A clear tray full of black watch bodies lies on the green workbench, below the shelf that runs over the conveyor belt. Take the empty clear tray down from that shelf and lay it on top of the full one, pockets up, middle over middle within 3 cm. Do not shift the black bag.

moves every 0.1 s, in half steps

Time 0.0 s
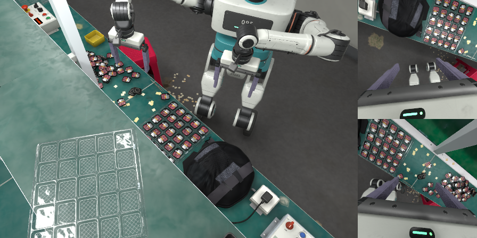C557 R452713455500600500406500535128e454660528 L555710420500600500406500535128e629656424

hold
R500496500 L500496500
R500486500e500486500 L500486500e500486500
R500472500e500472500 L500472500e500472500
R500460500e500462500 L500460500e500462500
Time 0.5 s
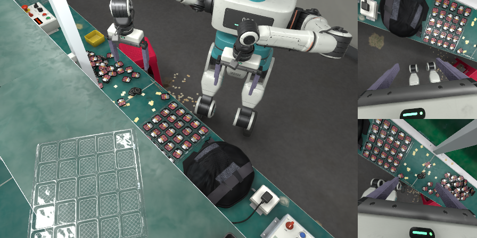C557 R452708455500600500406500535128e454657528 L555706420500600500406500535128e629652424

R500452500e501456498 L500452500e499456502
R500450500e503454499 L500450500e499454502
R500456500e500458500 L500456500e499458502
R500460500e500460500 L500460500e500460500
R500460500e500460500 L500460500e500460500
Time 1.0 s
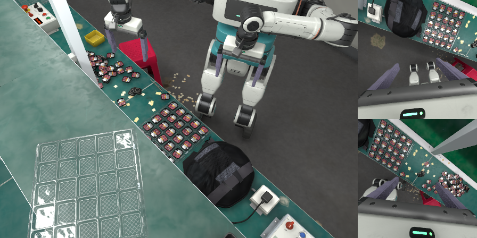C557 R452696455500600500406500535128e454646528 L555693420500600500406500535128e629641424

R500464500e499462502 L500464500e500462500
R500464500e500462500 L500464500e500462500
R500462500e500462500 L500462500e500462500
R500462500e500462500 L500462500e500462500
R500462500e500462500 L500462500e500462500
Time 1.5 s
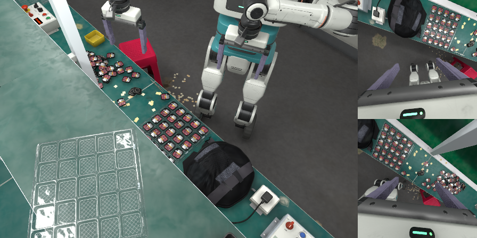C557 R452685455500600500406500535128e454635528 L555683420500600500406500535128e629630424

R500462500e500462500 L500462500e500462500
R500462500e500462500 L500464500e501462498
R500468500e497464501 L500468500e501464498
R500480500e497470501 L500478500e502470496
R500492500
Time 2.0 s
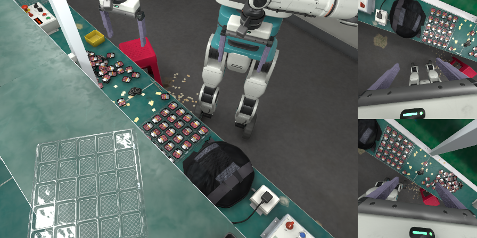C557 R452677455500600500406500535128e454625528 L555674420500600500406500535128e629620424

hold
hold
hold
hold
hold
R496500498497500501500
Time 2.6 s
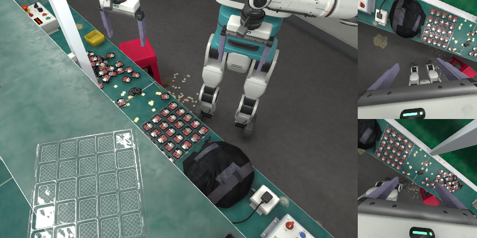C557 R452677455500600500406500535128e454625528 L555675420500600500406500535128e629620424

R487502499489504500500
R477504497481506498500e494510539
R470506493471508496500e493516556
R468508488463510495500e493530571
R469510480455510493500e493544576
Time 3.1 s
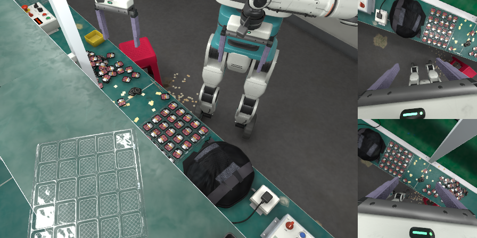C557 R446679453502598479409510540128e452629540 L555675420500600500406500535128e629620424

R479508469449510491500e495560576
R492504459444508489500e497576571
R509498449443504486500e500586559
R526488441444502484500
R537478440447500486500
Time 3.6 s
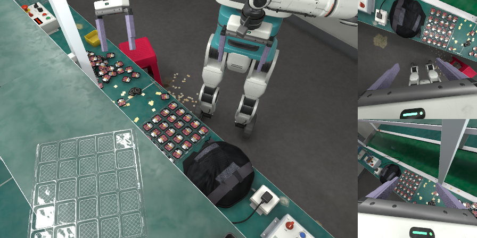C557 R446679441510574433414541532128e451650557 L555675420500600500406500535128e629620424

R543472442452498485500e507580514
R543468451460496487500e505570502
R538470464469496491500e505552498 L500500500
R524482480481498494500e504534495
R510490491e502516496
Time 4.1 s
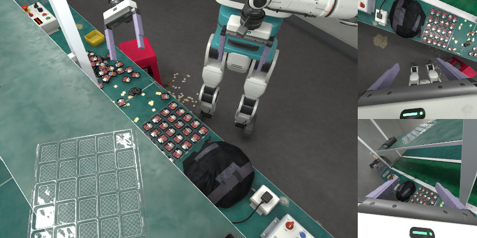C557 R456672429518546413419557513128e453665558 L555675420500600500406500535128e629620424

Re500504496
hold
hold
R501500498498498504468 L517500492
R501500494498494510460 L537500481
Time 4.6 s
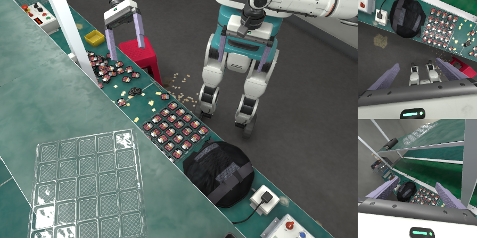C557 R456671429519546413418557512128e453666558 L556675420500600500406500535128e630620423

R503498493499492513460 L554500471
R503498493497494512460 L565500465
R503498493496494514460 L572500464
R501498492497494512460 L568500464
R500498496499496508466 L543500477
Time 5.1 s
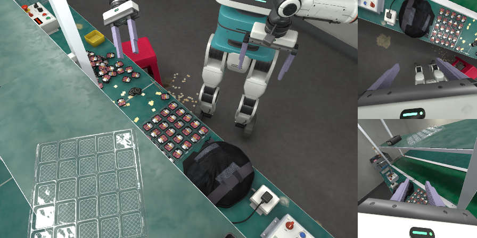C557 R457671427519546413412547505047e452661557 L574675411499600500406500535128e647623422

Re500510496
Re501528492
R502500495500500500468e499522487 L512498492
R507498484498498504500e496500485 L544500475e537500505
R509494474e493490477 L568500464
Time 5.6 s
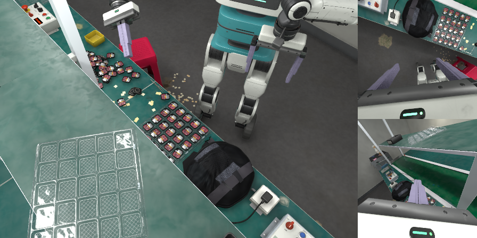C557 R457671425519545413411544504000e452664555 L580675408500600500406500535128e652624422

R510490467e493510462 L575500463
R512488457500500504500 L573502462
R516488444500502509500 L571500461
R519480427498506514500 L572500460
R522474416496510520500 L571500463
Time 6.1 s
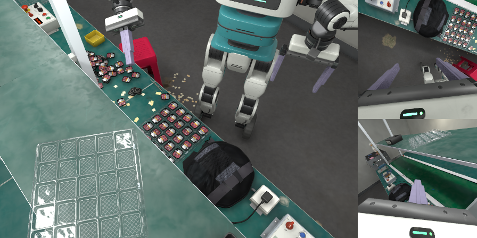C557 R461668414516546413408540505000e451672537 L598674398500600500406500535128e667628425

R521468407497512521500 L562500468
R518468403496512518500 L546500474
R516466402496514518500 L529500484
R512468403495516515500
R508468403495516515500 L503500499
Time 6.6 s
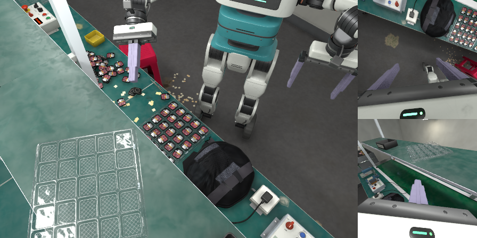C557 R467659385496545411404522516000e457672505 L611675392500600500406500535128e673630427

R504472401495516515500
R498472401494514515500
R489476399494514515500
R480482400494514515500e550460430
R471490402494514515500e545442441
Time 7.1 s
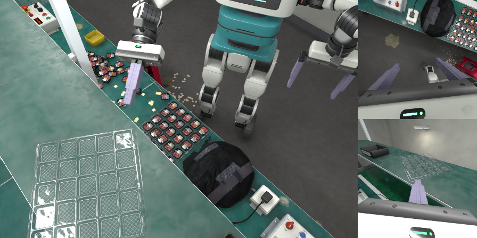C557 R466652357478540411404509528000e470663482 L611675392500600500406500535128e673630427

R460496411494512515500e544438449
R453502423496508514500e550446454 Le500502500
R451508437498506510500e555456459
R458510456e549468467 Le501494503
R470510474
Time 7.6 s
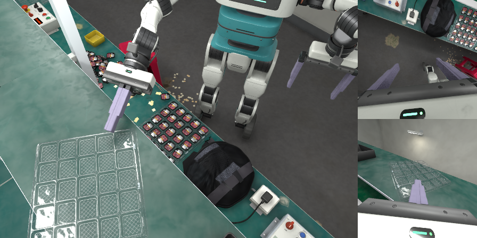C557 R456652338468535412406499534000e485648470 L611675392500600500406500535128e673629427

hold
R495506498
hold
hold
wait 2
R497502501
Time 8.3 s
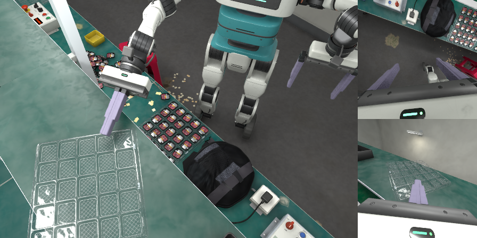C557 R454653336468534412406500534000e487647468 L611675392500600500406500535128e673629428

hold
hold
hold
R499510493495500502500
R497520488492500503500
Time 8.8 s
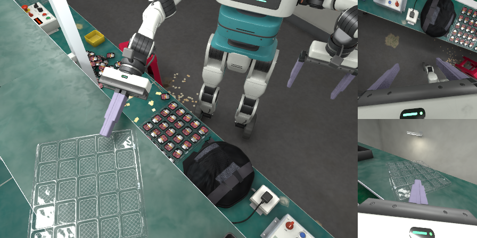C557 R453655336468532411406500534000e487648468 L611675392500600500406500535128e673629428

R497522488495500502500
R500518491495500502500
R501518494
R499516497500500500500
R502508510511500496500
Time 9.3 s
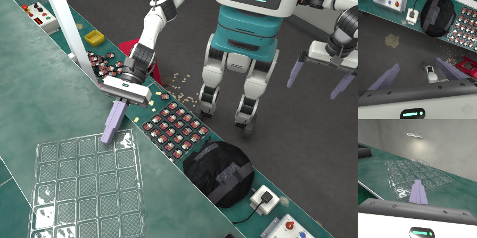C557 R453660334467530411406500534000e488652467 L611675392500600500406500535128e673629428

R507504523521502492500
R513502530526504490500
R521502527524504491500
R527502523516504494500
R535502520510504498500
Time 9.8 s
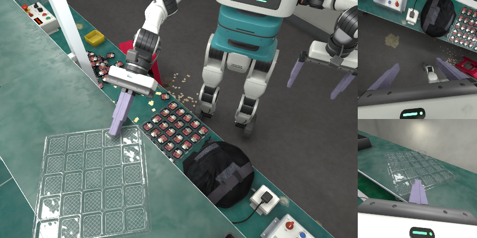C557 R458660341467549419407500537000e488646467 L611675392500600500406500535128e673629428

R543502512503506497500
R554500502501508498500
R560500498500508500500
R561500496500506500500
R556500496500506500500
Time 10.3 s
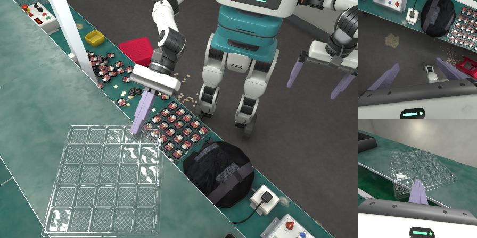C557 R473660342462550422410500544000e490646467 L611675392500600500406500535128e673629428

R558500497500508500500
R558500497500508500500
R558500497500506500500
R554500497500506500500
R546500498500506500500
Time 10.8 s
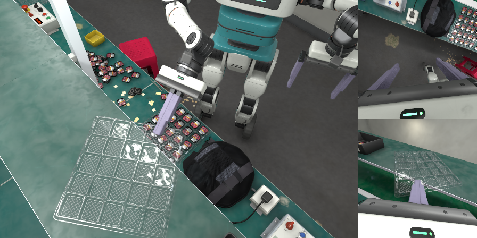C557 R488660341457550425413500550000e499645463 L611675392500600500406500535128e673629428

R536500498500506500500
R527498499
R516486498
R500474500503496499540
R482470507503486499540
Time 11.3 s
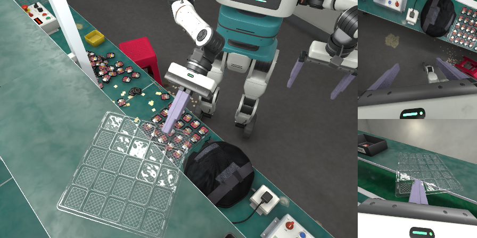C557 R493656341458551425413500549000e504642461 L611675392500600500406500535128e673629428

R465474515503478499540
R452488520503474499540
R451496522503474499540
R460500517503480499522
R473500512501486498500
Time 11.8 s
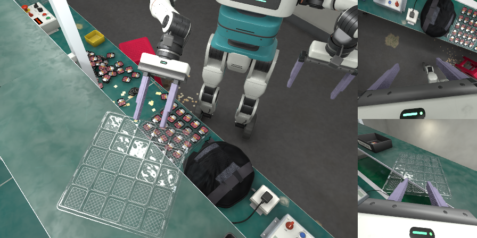C557 R481653346474553419405500530064e486644469 L611675392500600500406500535128e673629428

R487500505501492498500
hold
hold
hold
hold
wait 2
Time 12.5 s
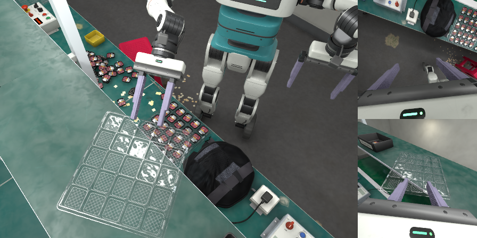C557 R480653346477553418404500528064e484644470 L611675392500600500406500535128e673629427

hold
hold
R499510497
R496520494
R495522496
R497520497
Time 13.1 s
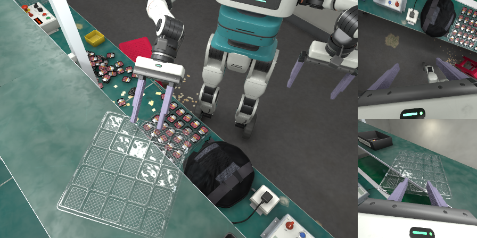C557 R480657345477553418404500528064e484646470 L611675392500600500406500535128e673629428

R498518499
R498516499
R500510500
R500504500
hold
R500500500500500500497
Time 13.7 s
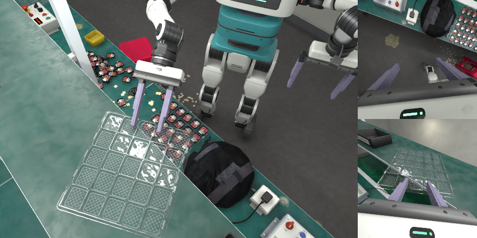C557 R480660345477553418404500528064e483648471 L611675392500600500406500535128e673629428

R500500500
hold
R500500500500500500497
R500500500500500500497
R500500500500500500497
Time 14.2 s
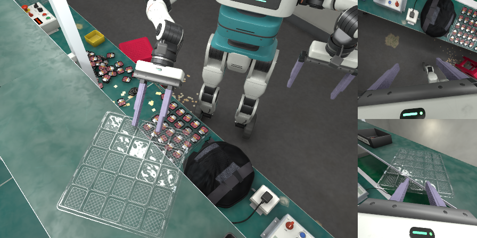C557 R480660345477553418404500528058e483648471 L611675392500600500406500535128e673629428

R500500500500500500497
R500500500500500500497
R500500500500500500497
R500500500500500500497
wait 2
R500498500500500500497
R502488501
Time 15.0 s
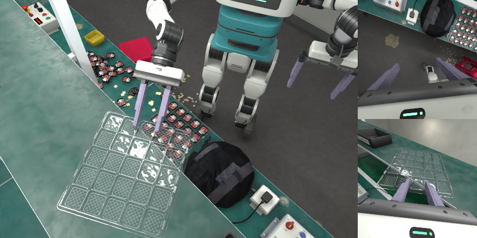C557 R480660345477553418404500528052e483648471 L611675392500600500406500535128e673629428

R505478504
R511472509
R516472514
R513478515
R510484511
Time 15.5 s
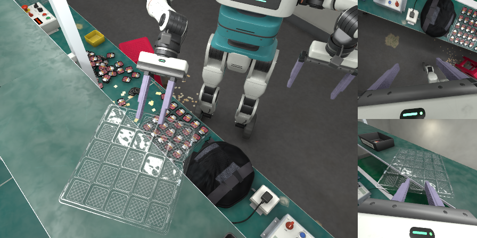C557 R482654348477553418404500528052e482645471 L611675392500600500406500535128e673629428

R506490507
hold
hold
hold
R516494509502500501500
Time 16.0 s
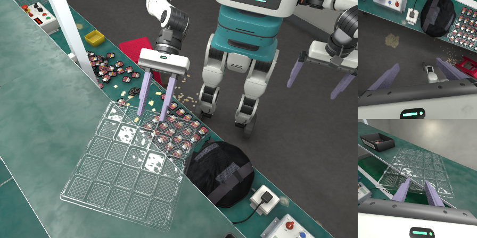C557 R483652349477553419404500528052e482644472 L611675392500600500406500535128e673629428

R535488524503502499500
R555482539506504496500
R568482549508504497500
R579482554508506497500
R582484558506508496500
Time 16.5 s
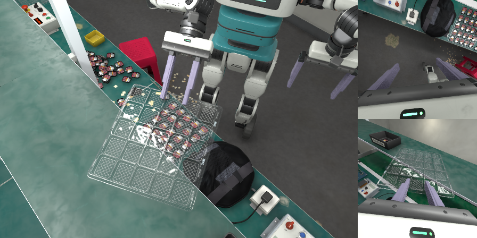C557 R501648361474558423405501532052e482640472 L611675392500600500406500535128e673629427

R583490560505510498500
R583496560504512502500
R583502560501514503500
R580508561500514504500
R578520560497514507500
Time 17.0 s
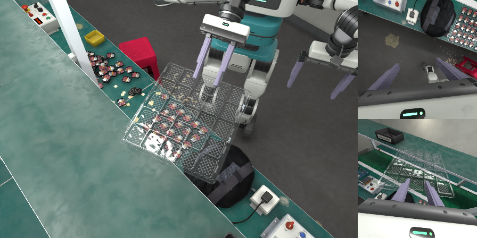C557 R523648378464558427410499544052e489636469 L611675392500600500406500535128e673629427

R577530560495512511500e538472488
R569542556493510512500e537454496
R557556553491508511500e535454500
R540574548492506508500e530464500
R525586542496504500500e523472501
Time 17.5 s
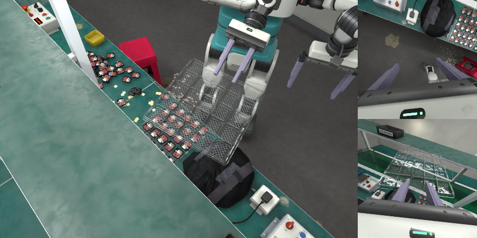C557 R538663393453548426414494551052e499626467 L611675392500600500406500535128e673629428

R510596533500504496500e514492497
R495602526503506493500
R487604525504508491500
R481602524504508491500
R477598527503508493500e492536492
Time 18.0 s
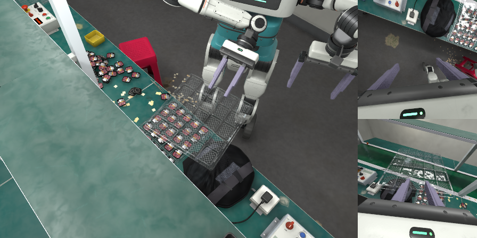C557 R535691400451553430418499557052e499632465 L611675392500600500406500535128e673629428

R475598528502510495500e499528493
R474596530502510496500e504536491
R470596533503512499500
R469594537502512501500
R469594537502512501500
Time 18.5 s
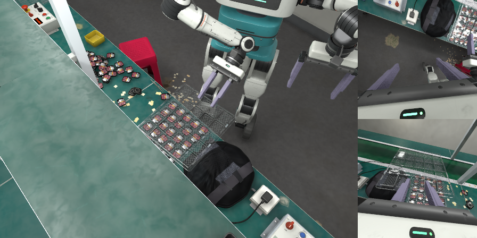C557 R527718409445555437424499565052e499644463 L611675392500600500406500535128e673629428

R471592537502510501500
R470592539502510501500
R469592541500510500500
R468590543500506500500
R465584546499502502500
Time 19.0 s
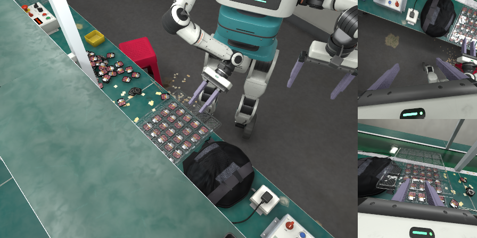C557 R520740419440555441429499571052e499660463 L611675392500600500406500535128e673629428

R462578547497500501500e482558516
R472578534496500500500e489556515
R486576518
R495560507500498500500
R499542502
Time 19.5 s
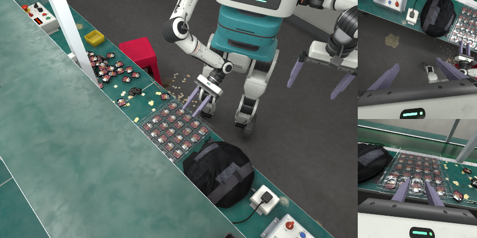C557 R513762427440553440429500570052e498674466 L611675392500600500406500535128e673629428

R500530500
R500524500
R502514501
hold
hold
hold
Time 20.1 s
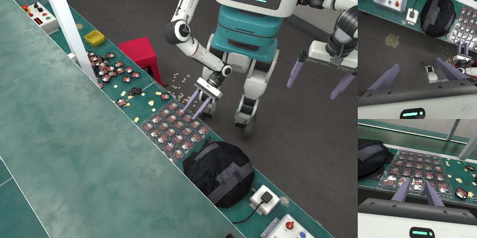C557 R513766427441553439429500570052e500678466 L611675392500600500406500535128e673629428

R498500499500500500512
hold
hold
R500500500
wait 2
R500498500
R500488500
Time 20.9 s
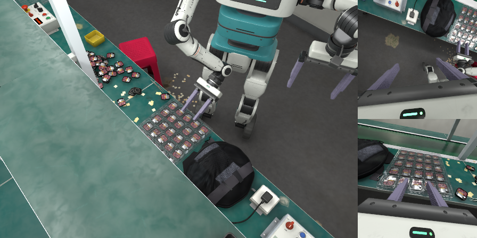C557 R513766427441553439429500570064e500677466 L611675392500600500406500535128e673629428

R500472500500500500540
R503456503503500497540
R511446509507500494540
R523436521510502491524
R534432532511502490500
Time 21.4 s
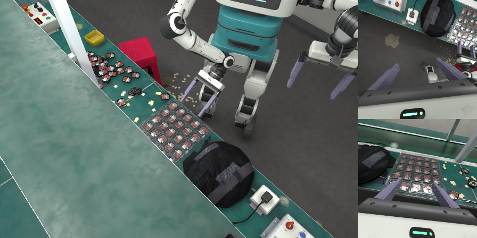C557 R516753429443558442429500570104e496668465 L611675392500600500406500535128e673629428

R538438538509500489500
R534446537508500491500
R526458526507500494500e504472495
R519474517505500498500e513468490
R509488508503500499500e510478493
